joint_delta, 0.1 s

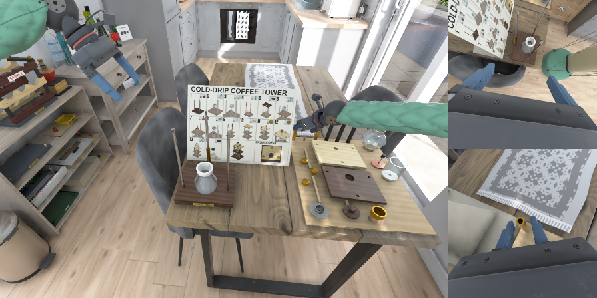R joints 91 62 -112 97 71 -25 22, 902 -400 87, 64 31 -71, 43 -90 0, 34. L joints 90 55 -76 105 118 -83 -49, 737 203 379, -10 -52 -85, -98 19 0, 110. Torso joints 639. Base. Camera 147 -9 646, 75 -7 -66, -9 -100 0

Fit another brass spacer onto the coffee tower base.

R500499500499502500498475 L500500500499500500500500 B500500500
